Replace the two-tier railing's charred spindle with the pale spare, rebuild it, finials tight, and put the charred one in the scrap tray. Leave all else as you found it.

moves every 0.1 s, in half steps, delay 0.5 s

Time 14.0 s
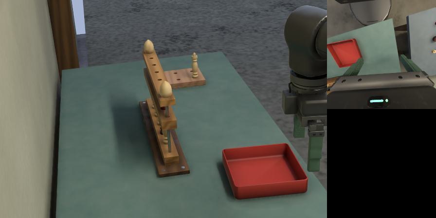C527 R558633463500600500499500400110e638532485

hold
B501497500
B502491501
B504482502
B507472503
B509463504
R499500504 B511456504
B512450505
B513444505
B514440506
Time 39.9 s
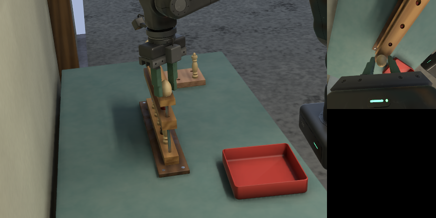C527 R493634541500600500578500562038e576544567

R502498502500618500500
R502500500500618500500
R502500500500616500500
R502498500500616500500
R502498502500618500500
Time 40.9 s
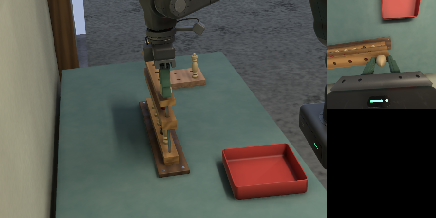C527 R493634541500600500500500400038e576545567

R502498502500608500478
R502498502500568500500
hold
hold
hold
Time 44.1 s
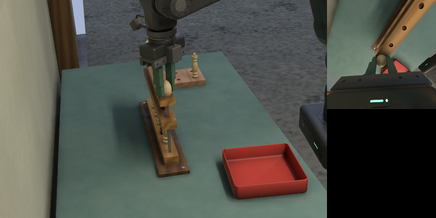C527 R493634541500600500557500582028e576544567

hold
hold
R502494500
R502490500
hold
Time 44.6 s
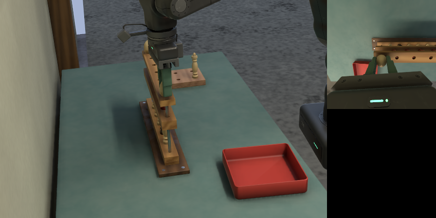C527 R493634541500600500474500597028e576545567

hold
hold
R503484503500516500500
R507470504500534500500
R524466512500558502500
R546472523500580500500
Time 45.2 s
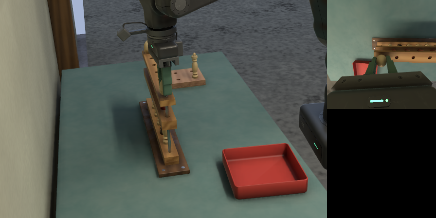C527 R493633541500600500474500597028e577544567

R565484531500592500500
R574498535500598500500
R578512536500602500500
R574524535500604500500
R563540531500602500500
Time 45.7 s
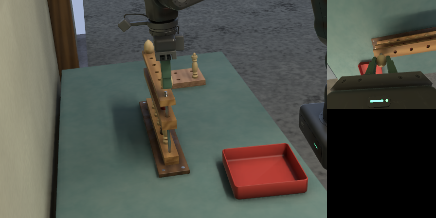C527 R495628542500600500500500600028e580543569

R550558526500602498500
R532572520500602498500
R519580515500604500500
R510582510500604500500
R502582509500602500500
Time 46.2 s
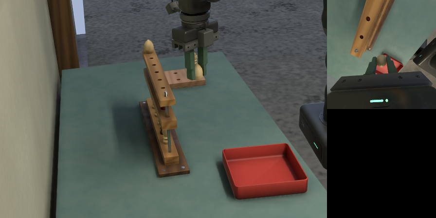C527 R514629551499600500581500559028e596536577

R499584506500602500500
R501584506500598502500
R501588506500570502500
R501590504500538500500
R500574502500516500500
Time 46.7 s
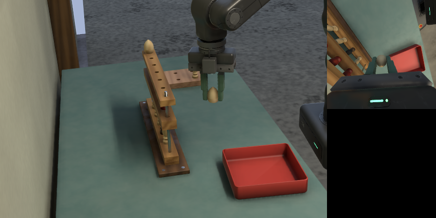C527 R522649556500600500594500465028e594536576

R502550502
R502532502
R502522500500500500522
R502510500500500500500
hold
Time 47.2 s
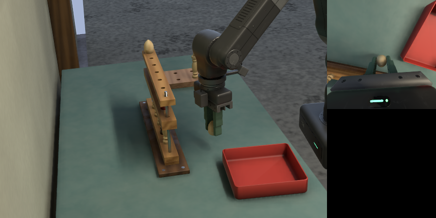C527 R522674557500600500546500411028e579543569

hold
hold
hold
hold
hold
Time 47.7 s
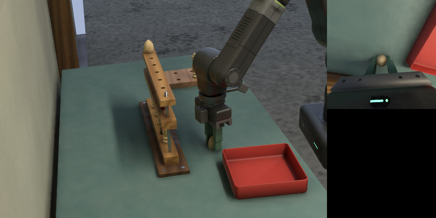C527 R522683557500600500544500410030e572547565

R502484500
R502462502
R503434507
R503412513500506500500
R505408532500530500500
R505412548500558500500
R506416557500580500500
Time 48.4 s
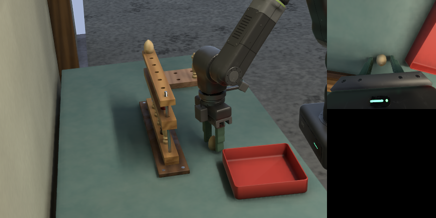C527 R522681557500600500545500410050e573546566

R507420559500594500500
R507422561500598500500
R507422561500600500500
R505422561500600500500
R498426561500600498500
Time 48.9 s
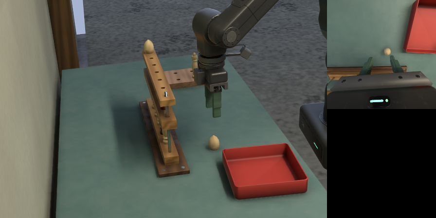C527 R523657565500600500515500401050e589538576

R483432566500600498500
R466440566502600500500
R448454564502600500500
R434468563500598500500
R423480558500598500500
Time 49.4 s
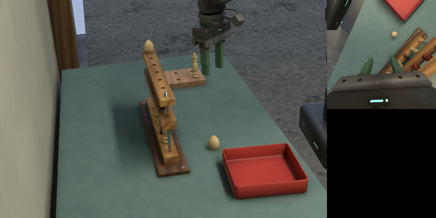C527 R524636582500600499428499430050e604533586

R418488553500600500500
R417494549500600500500
R417496549502600500500
R419494549502598500500
R424494546500590500500
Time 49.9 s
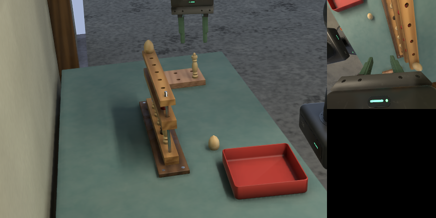C527 R511622600500600499402500519050e600534589

R443496534500568500500
R466496521502544502500
R488496508502522502500
R498498502
hold
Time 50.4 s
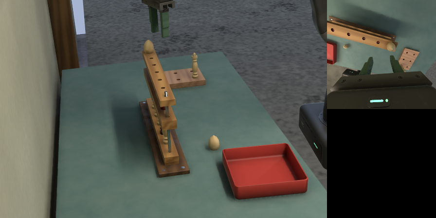C527 R487621614501600500458501591050e577541593

hold
hold
hold
R503498497
hold
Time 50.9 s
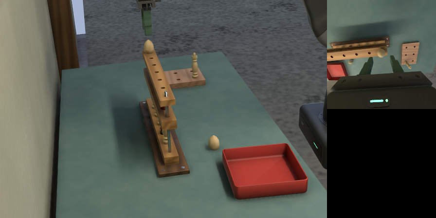C527 R480620618500600500486500599050e569546595

hold
R502498498
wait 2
R502516498
R502534498500498500494
R500548500
R502554500
R502546498
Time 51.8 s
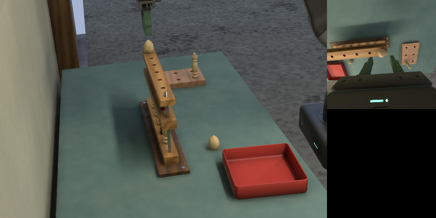C527 R480620618500600500485500599050e569546595

R502530498
R502514498
hold
hold
R502498500500500500473
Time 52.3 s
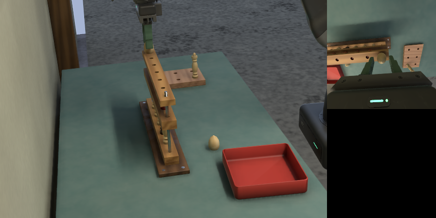C527 R480632618500600500485500599044e567547595

hold
hold
hold
hold
hold
hold
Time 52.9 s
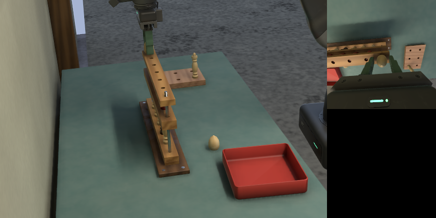C527 R480635618500600500485500599044e566547595

hold
R502498498500450500500
R502498498500400500500
R502498498500382500500
R502498498500382500500
R502498498500382500500
R502498498500382500500
R502498498500384500500
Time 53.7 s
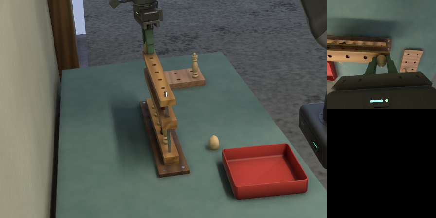C527 R480635618500600500460500592028e565547595

R502498498500384500500
R502498498498382500500
R502498498498382500500
R502498498500382500500
R500498498500384500500
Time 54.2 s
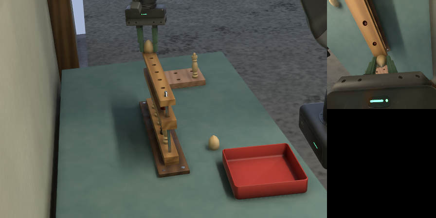C527 R480635618500600500400500504028e566547595

R500498498500384500500
R502498498500382500500
R502498498500382500500
R502498498498382500500
R502498498500382500500
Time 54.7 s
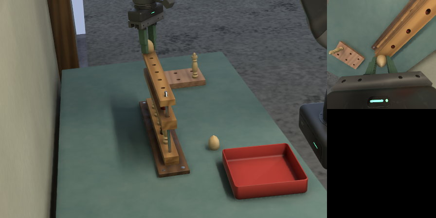C527 R480635618500600500453500412028e566547595

R502498498500384500500
R502498498500384500500
R502498498500382500500
R502498498500382498500
R502498498500384500500
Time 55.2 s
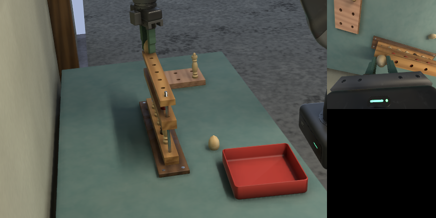C527 R480635618500600500559500420028e566547595

R502498498500384500500
R502498498500382500500
R502498498500382500500
R502498498500390500510
R502498498500432500500
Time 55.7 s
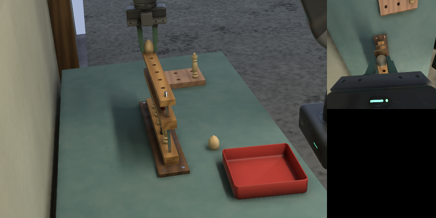C527 R480635618500600500598500518028e566547595

hold
hold
R502498498500500500500
hold
R500498500500508500500
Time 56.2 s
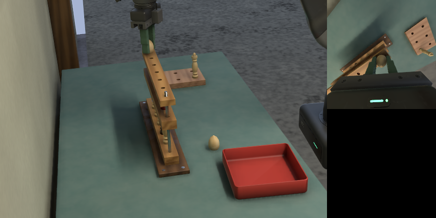C527 R480635618500600500533500594028e566547595

R500498500500550500500
R502498498500594500500
R504498499500614500500
R502498498500616500500
R502498500500616500500
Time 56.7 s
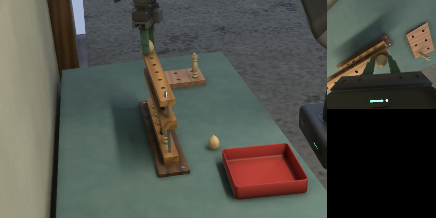C527 R480634618500600500530500595038e566547595

R502500500500618500500
R502500500500618500500
R502498498500616500500
R502498498500616498500
R502498498500618498500
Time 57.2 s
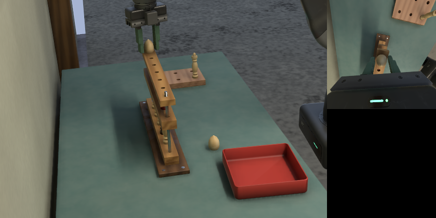C527 R480634618500600500594500534038e566547595

R500498500500618500500
R502498500500616500500
R502498500500616500500
R502498498500618500500
R502500498500618500500
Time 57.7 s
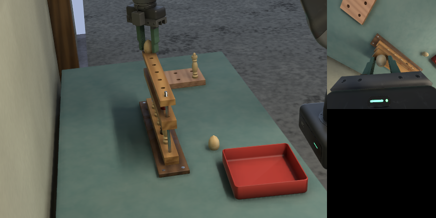C527 R480634618500600500571500430038e566547595

R502500498500616500500
R502498500500616500500
R502498500500618500500
R502498500500618500500
R502498498500618500500
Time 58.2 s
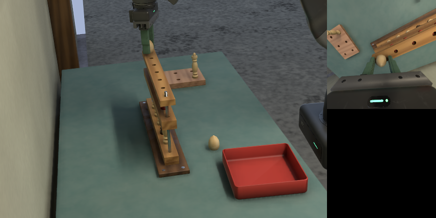C527 R480634618500600500467500405038e566547595

R502498498500616500500
R502498498500616500500
R502498500500618500500
R502498500502618500500
R502500498502616500500
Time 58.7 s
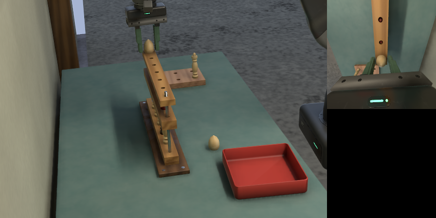C527 R480634618500600500401500488038e566547595

R502500498500608500478
R502498500500568500500
R502498500500524500500
hold
hold
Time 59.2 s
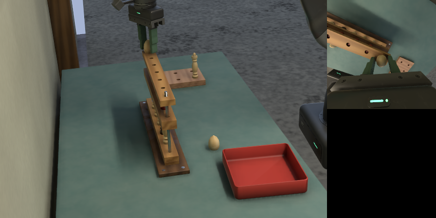C527 R480634618500600500446500584038e566547595

hold
hold
hold
R502498498500450500500
R502498498500400500500
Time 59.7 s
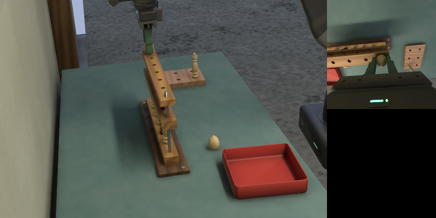C527 R480634618500600500485500599028e566547595

R502498498500384500500
R502498498500384500500
R502498498500382500500
R502498498500382500500
R502498498498382500500
R502498498498382500500
